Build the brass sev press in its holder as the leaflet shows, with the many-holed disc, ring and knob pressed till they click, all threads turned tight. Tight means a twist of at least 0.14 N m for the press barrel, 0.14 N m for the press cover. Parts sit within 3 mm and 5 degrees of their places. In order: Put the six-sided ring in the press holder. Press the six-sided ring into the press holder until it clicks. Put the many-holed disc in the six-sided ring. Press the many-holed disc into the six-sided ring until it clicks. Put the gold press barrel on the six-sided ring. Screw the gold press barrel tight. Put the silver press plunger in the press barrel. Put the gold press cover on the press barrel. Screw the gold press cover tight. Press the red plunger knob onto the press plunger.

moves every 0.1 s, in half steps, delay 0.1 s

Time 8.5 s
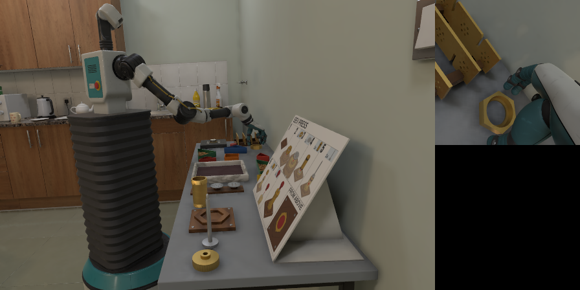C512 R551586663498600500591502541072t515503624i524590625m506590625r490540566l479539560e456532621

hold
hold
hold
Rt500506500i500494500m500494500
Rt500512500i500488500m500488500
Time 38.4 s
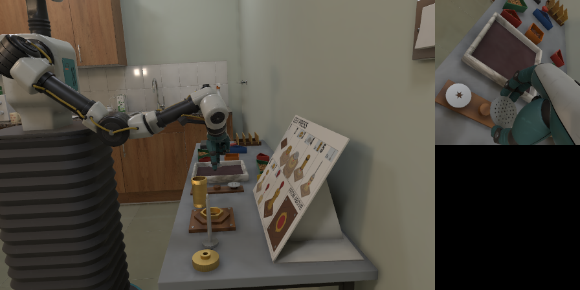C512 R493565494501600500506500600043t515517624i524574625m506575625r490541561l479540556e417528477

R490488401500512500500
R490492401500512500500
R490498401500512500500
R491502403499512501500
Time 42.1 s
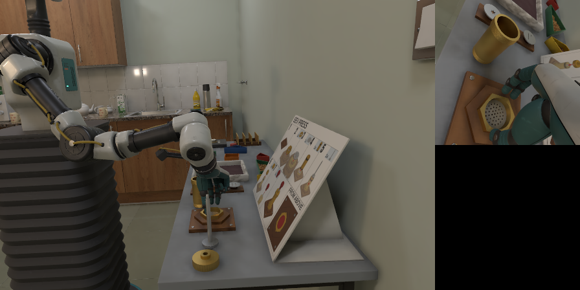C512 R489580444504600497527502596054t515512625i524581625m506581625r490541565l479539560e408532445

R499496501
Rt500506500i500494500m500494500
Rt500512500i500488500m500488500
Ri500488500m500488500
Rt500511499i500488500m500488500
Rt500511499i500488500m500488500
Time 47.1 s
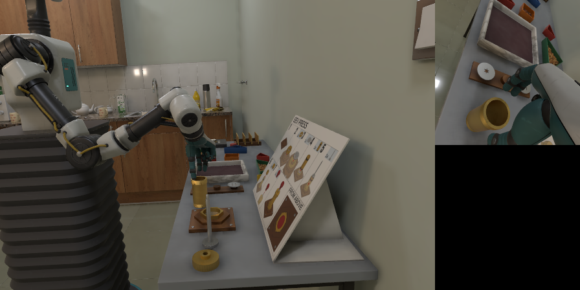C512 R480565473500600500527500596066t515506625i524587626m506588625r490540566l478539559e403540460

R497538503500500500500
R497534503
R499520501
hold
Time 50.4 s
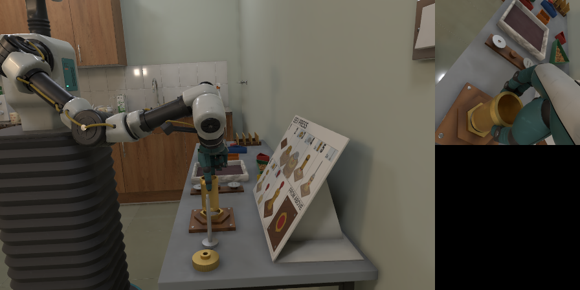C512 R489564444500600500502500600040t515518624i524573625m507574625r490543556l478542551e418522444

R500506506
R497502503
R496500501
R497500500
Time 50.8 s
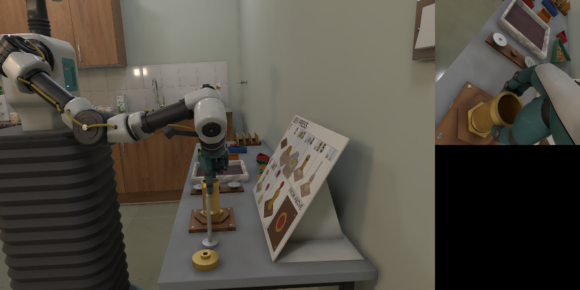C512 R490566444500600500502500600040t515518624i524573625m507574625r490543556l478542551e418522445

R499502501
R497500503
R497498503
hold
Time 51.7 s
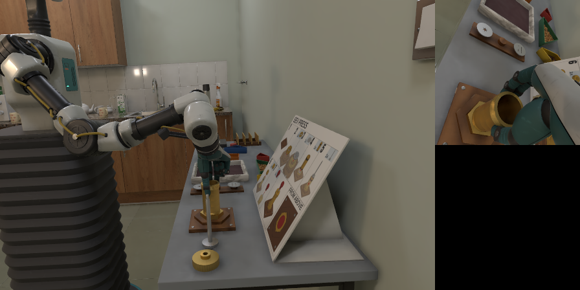C512 R490568444500600500532500595040t515518624i524573625m507574625r490543556l478542551e412528443

R500496500500610500500
R500496500499610499500
R500494500499610499500
R499494499500610500500
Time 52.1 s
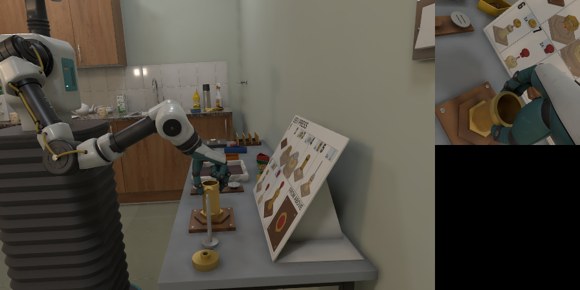C512 R490568444500600500591500542040t516518624i524574625m507574625r490543556l478542551e396541445

R499494499500610500500
R499494499497610500500
R499494499497610500500
R499494499499610501500
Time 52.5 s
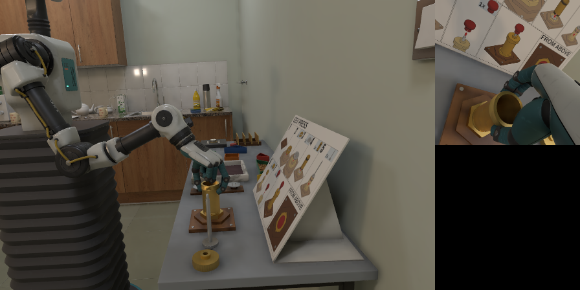C512 R490568444500600501596500471041t516518624i524573625m507573625r490543556l478542551e393547463

R497494497499612501500
R496494499499612501500
R497494500497610503500
R497494500497608503500
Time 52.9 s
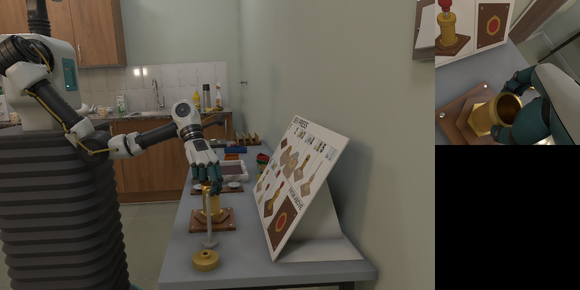C512 R490568444501600501534501406040t516517625i524573625m507573625r490543556l478542551e402541476

R496492501500608503500
R496492501501602501500
R494492500500568503500t503518497
R494492500500526503500
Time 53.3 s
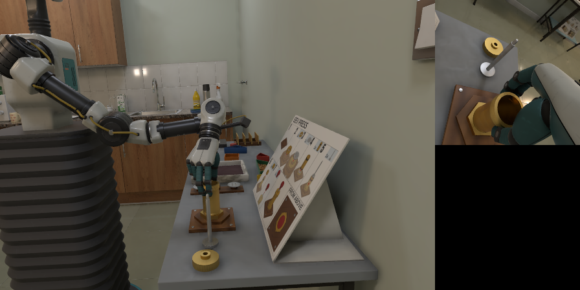C512 R490568444501600500460501408040t514517624i524573625m507573625r490543556l478542551e418527477

hold
hold
Rt502515498i499494499m500494499
R497494500t500506500i500498500m500498500
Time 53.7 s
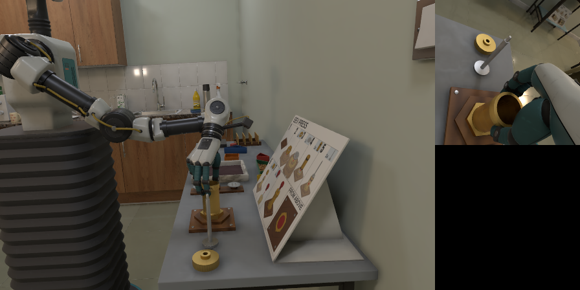C512 R489568444501600500455500411041t516517625i524573625m507573625r490543556l478542551e421524477

Rt500499500i500501500m500501500
Rt500497500i500503500m500503500
R497496500500488500500t500496500i500505500m500505500
R499496501500468500500t500496500i500506500m500507500r500500503l500500502
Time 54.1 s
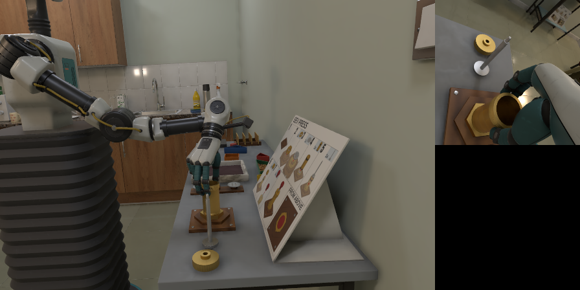C512 R489567444500600500456500410046t516514625i524575625m507575625r490543556l478542551e421524477

R497498503500434500500t499498499m500505500r500498506l500499503
R497498503500406500500t499500500r500499504l501497504
R497498503500392500500t500502500r500498505l501498505
R497496503500390500500t500502500r500499504l500500503
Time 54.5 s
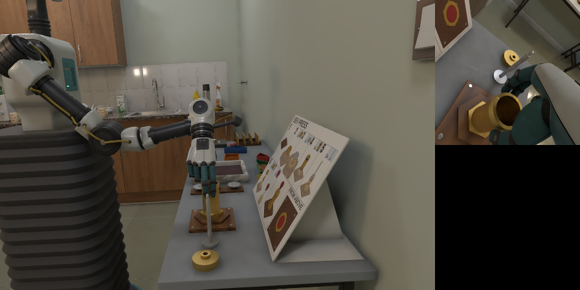C512 R489568444500600501509501400054t515511625i524580625m507581626r490542561l479540555e411534478

R499498501500390500500r500498503l500500503
R500498500499388499500r500500502
R499498501499388499500r500500502
R499496504501390499500l500500501
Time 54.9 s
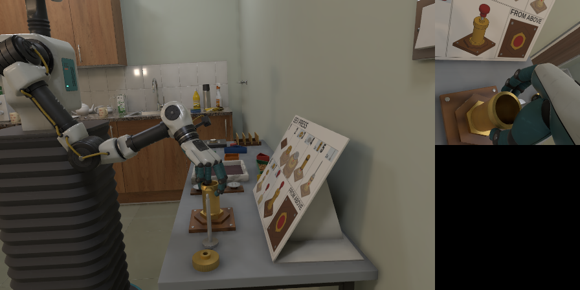C512 R489568443499600500580500440052t515513624i524580625m507581626r490540565l478539558e397545472

R500496503503392500500
R500496503501388501500
R499498504501388501500
R499496504503388500500l501500501
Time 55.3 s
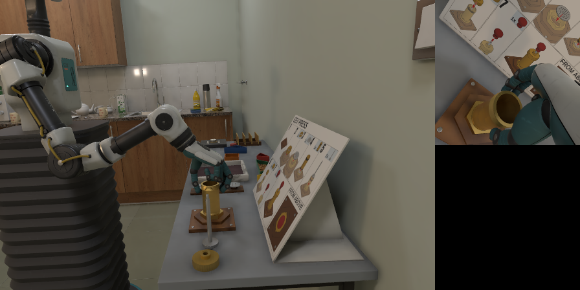C512 R490567444499600499598501518052t515513624i524580625m507581626r490540566l478539559e393545454

R497496503503390500500
R497496503503390500500
R497496503503392503500
R499494501503394503500
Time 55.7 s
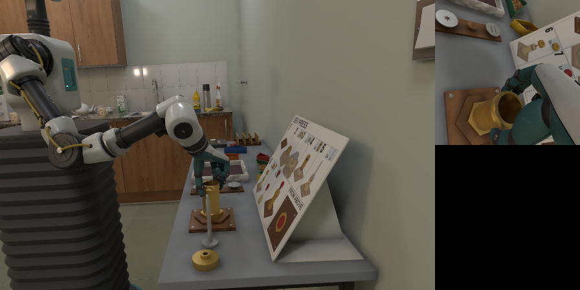C512 R490568444500600498554501584052t515513624i524580625m507581626r490540566l479539560e402536442

R497494503503408500500
R497494503503424500500
R496494501500432500500
R494492503500450500500
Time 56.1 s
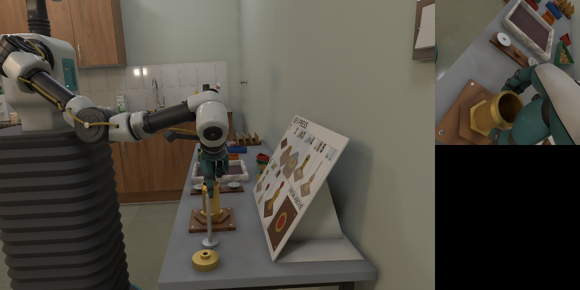C512 R490568444500600500491500600052t515513624i524580625m507581626r490540566l479539560e419521445

R494494503499478501500
hold
hold
Rt500501500i499499500m500498500
Rt500505500i499495500m500495500
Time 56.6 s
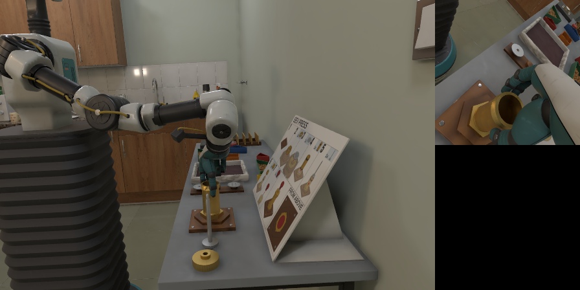C512 R489568444500600500475500597052t515513624i524580625m507581626r490540566l479539560e426513448

Rm500495500
Rt500505500i500495500m500494500
R497496503t500504500i500495500m500499500
Rt500504499i500498499m500497499l500500499
Rt500511498i500495499m500495498r500500497l500500497
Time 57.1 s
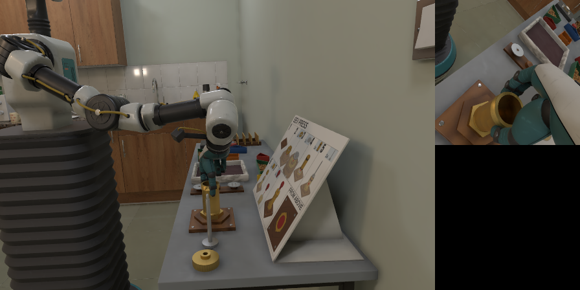C512 R489568444500600500476500597044t515517625i524575626m507576626r490540566l479539560e426513449

Rt501517496i499493498m499491497
Rt501517497i499492499r500500497
R497494503500508500500t501517497i499491499m500491498r500500497l501500498
R497494503500520500500l501501498
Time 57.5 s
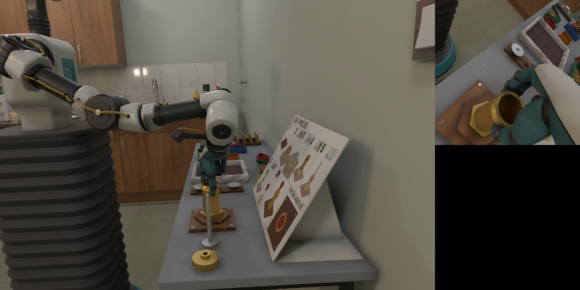C512 R490568444499600500476500597041t515519624i524574625m506575625r490540563l479539557e426513449

R499496501499542499500r500500497l501501498
R499496501499564499500r500500497l500500498
R497494503500576497500
R499496501500588500500r500501497l500500498
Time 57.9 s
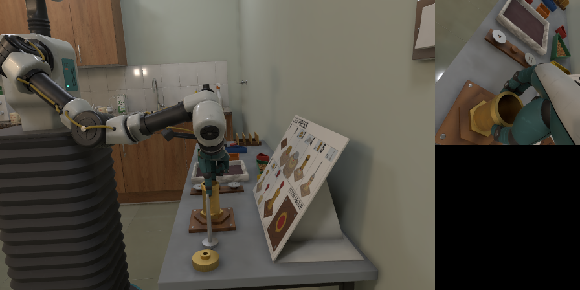C512 R490568444500600499513501599041t515519624i524574625m507575625r490540560l479540554e417523445

R499496501500602500500
R499496501500608500500
R499496501500608500500r499501498l500501499
R499496501499612499500
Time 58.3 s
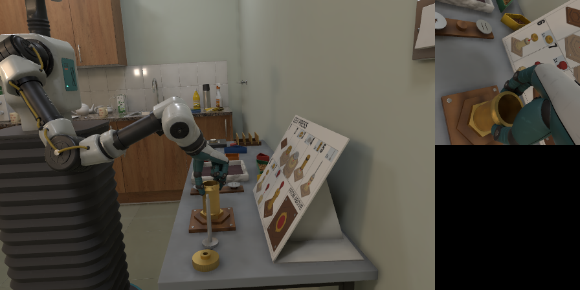C512 R490568444499600500578501563041t516519624i524574625m507575625r490541557l479540552e400537442

R500496500499610499500
R500496500499610501500r500502499l500501499
R499496499499610501500
R499496499499610501500
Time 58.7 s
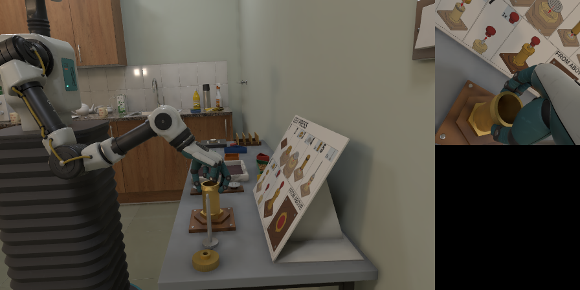C512 R490568444500600501599500485041t516519624i524574625m507575625r490543556l478542551e392546457

R499496499497608503500
R497496500497610503500
R496496499499610501500
R496496499499612501500
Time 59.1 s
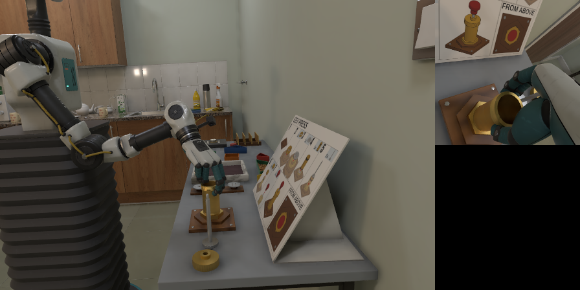C512 R490568444500600501556501417041t516518624i524574625m507574625r490543556l478542551e398544474

R497496500499610501500
R497496500499608501500
R496496499499606501500
R494494500500574500500
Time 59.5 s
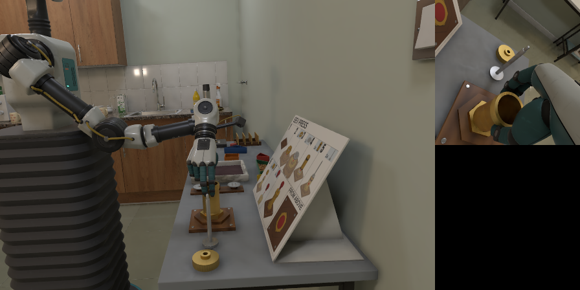C512 R490568444500600500477500403041t516518624i524573625m507574625r490543556l478542551e414532478

R494494500500530500500
hold
hold
Rt500512498i499495499m500496499
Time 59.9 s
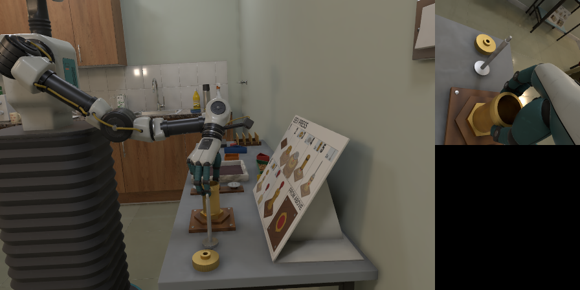C512 R490568444500600500455500411041t516518624i524573625m507574625r490543556l478542551e421524477

R497494500501500499500t500503500i500499500m500499500
Rt499499500i500502500m500502500
Rt500497500i500504500m500504500
R497496500500488500500t499496500i500507500m500506500r500499501l500500501
R499498501500468500500r500498504l501498503
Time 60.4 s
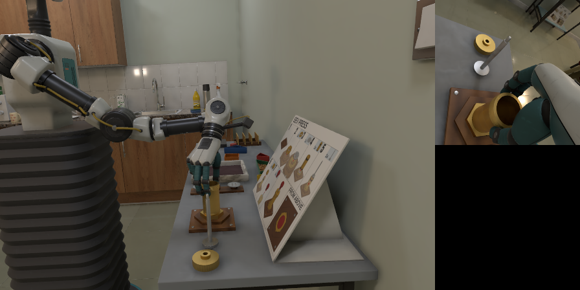C512 R489568444500600500455500411046t516514625i524575625m507575625r490543556l478542551e421524477

R500500503503434500500l501497504
R500498503501406499500t499501500r500498506l500499503
R497496503499394499500r500500504l500499502
R497496503499388499500r500500503l500500502
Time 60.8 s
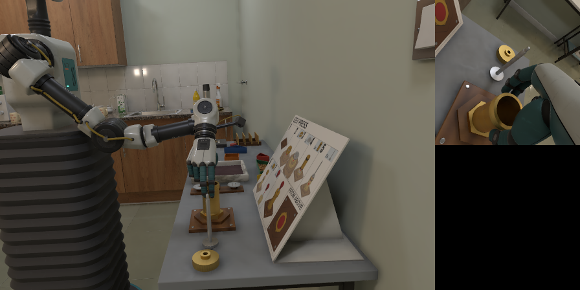C512 R490568444500600501498501400054t515512625i524581626m507580625r490541560l478540555e411534478

R499498501500390500500r500500502
R499498501500392500500r500500502l500500502
R499496501499390499500r500500502
R500496503500388497500r500500502l501500502
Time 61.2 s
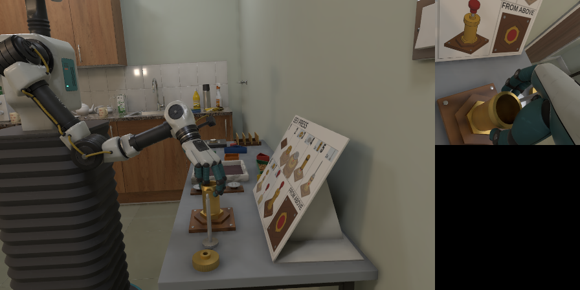C512 R489568444499600501572501431053t515513625i524581626m507580625r490541564l478539557e397544473

R499496504501388499500
R499496504503390500500r500499501l501500502
R497496503503390500500
R499496501503390500500
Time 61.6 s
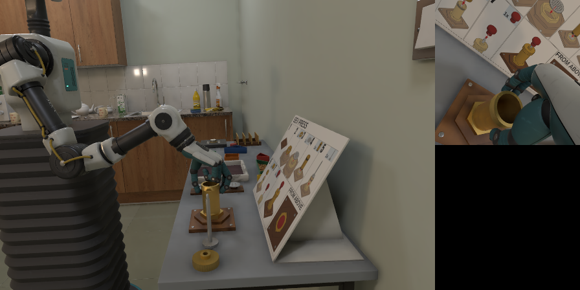C512 R490568444499600499600501508053t515513625i524581626m507580625r490541566l479539559e392545454

R499496501501390501500
R499494501501390501500
R497494503503392500500
R497494503503394500500
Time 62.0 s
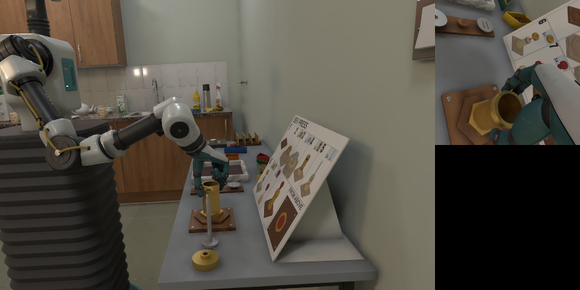C512 R490568444500600498562502578053t515513625i524581626m507580625r490540566l479539560e402536442

R497494503501408501500
R499494504501426501500
R497494503501434501500
R496494501500450500500
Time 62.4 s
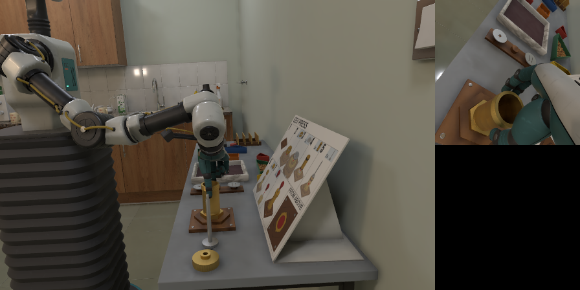C512 R490568444500600499499501600053t515513625i524581626m507580625r490540566l479539560e419521445

R496494501500476500500
hold
hold
hold
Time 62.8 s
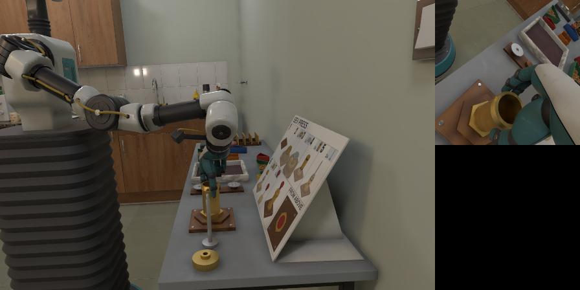C512 R490568444500600500476500597053t515513625i524581626m507580625r490540566l479539560e426513448

Rt500510500i499495500m500495500
hold
Rt500505500i500495500m500495500
Rt500499500i500495500m500499500
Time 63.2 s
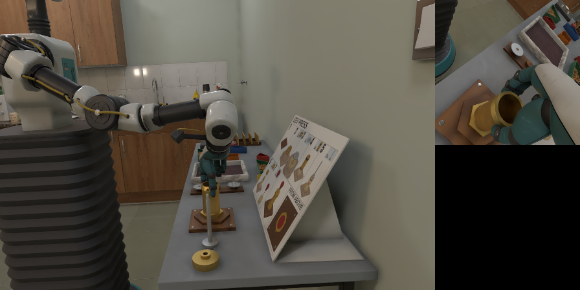C512 R490568444500600500476500597044t515518625i524577626m507577626r490540566l479539560e426513448

Rt500506499i500497500m499497499l500500499
Rt501514497i499495499m499494498r500500497l500500497
Rt501520496i499493499m500491498
Ri499493498m500492498r500500497
R497494503500506500500i499491498m500491498r500500497l501501498
R496494504500518500500r500500497l501501498
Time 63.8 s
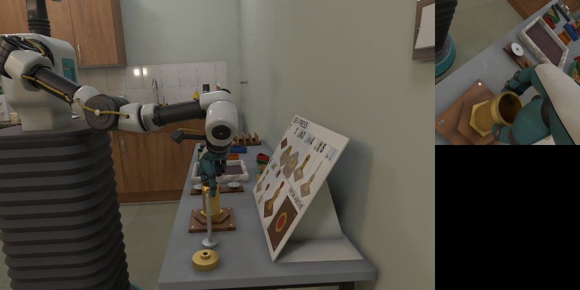C512 R490568444500600500476500597041t515520624i524575625m506576625r490540563l479539557e426513448

R497494503499540499500t502518496r500500497l501501498
R497496503499562499500i499492499r500500497l500500498
R497494503500578500500
R499496501500590500500t501518496r500501497l500500498
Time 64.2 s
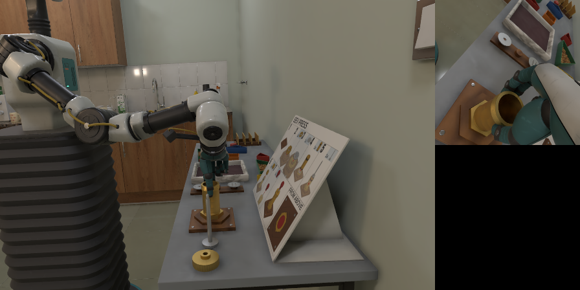C512 R490568444500600500497500600041t515519624i524575625m506575625r490540560l479540555e417523444

R499496501500602500500
R497496503500610500500
R500496503500610500500r499501499l500501499
R500496503500612500500
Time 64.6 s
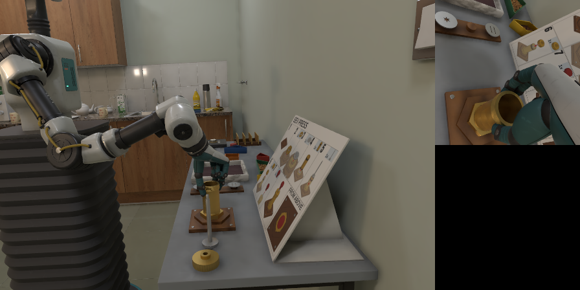C512 R489568444499600500570500571041t515520624i524575625m506576625r491541557l479540552e399537442

R500496500497612500500
R500496500497612500500r500502499l500501499
R500496500499610501500
R500496500499610501500
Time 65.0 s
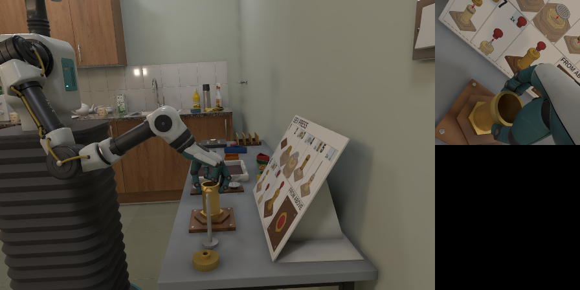C512 R489568444500600501600500495041t516520624i524575625m506575625r490542556l478542552e392546457

R499496499497610503500
R499496499497610503500
R499496499497612503500
R499496499499610501500
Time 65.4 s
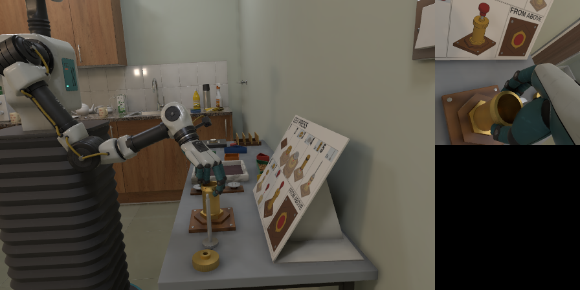C512 R490568444500600501564501423041t516519624i524575625m506575625r490543556l478542551e398544474

R497496500499612501500t498519496m500493498
R497494500500608503500
R496494499500606503500
R493494499499576501500
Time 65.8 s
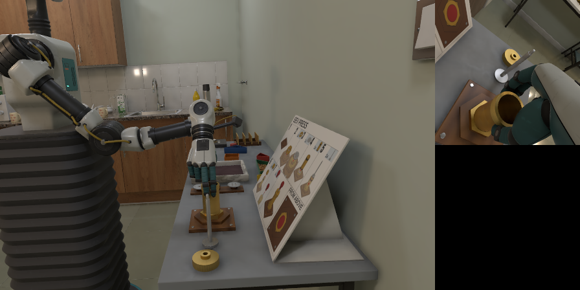C512 R490568444501600501488501401041t514519624i524574625m506574625r490543556l478542551e413532478

hold
R493494499501506501500
Rt502519496
Rt502517497i499494499m500494499
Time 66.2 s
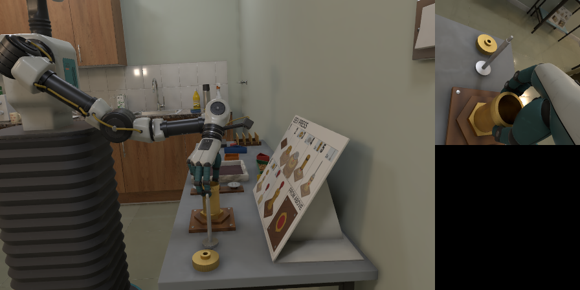C512 R490568444501600499456500410041t514518624i524574625m506574625r490543556l478542551e421524477

R494494500501502501500t500508499i500497500m500497500
Rt499500500i500501500m500501500
Rt499498500i500503500m500503500
Rt499496500i500505500m500505500
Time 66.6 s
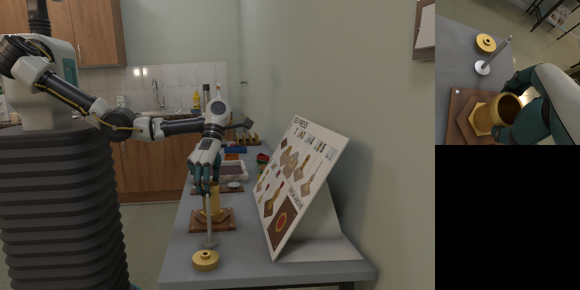C512 R490568444501600500455500411043t515517625i524574625m506574625r490543556l478542551e421524477

R496496501501490501500t500497500i500505500m500505500r500499502l500499501
R499496501500476500500r500498506l501498505
R500498503500444500500r500499505l500498503
R499498504500412500500t501501500r500499503l501498505
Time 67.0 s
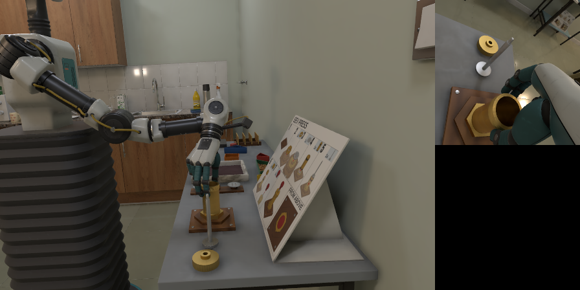C512 R489568443500600500459500409052t514512625i524579625m506579625r490542557l478542551e419526477

R497498503500394500500r500500502l500500503
R497496503500392500500r500500502
R499498501500392500500r500500502l500500502
R499498501500390500500r500500502
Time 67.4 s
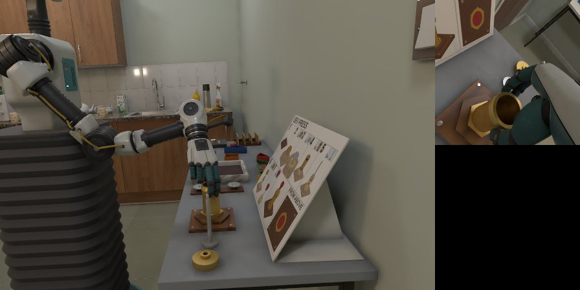C512 R489568444500600501534501406052t515513625i524580625m506580625r490541562l478540557e404540477

R499498501501390499500r500500502
R500496503501392499500r500500502l501500501
R500496503501392499500
R500496503501390499500r500499501
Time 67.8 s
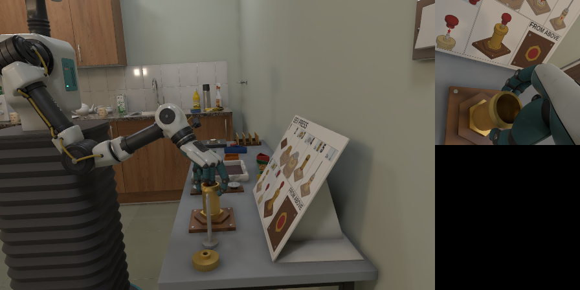C512 R490568444499600500592501461052t515513625i524580625m506580625r490541565l478539559e394546466

R497498503500388500500r500499501
R497496503501390501500
R497496503504392501500
R499494501504390501500
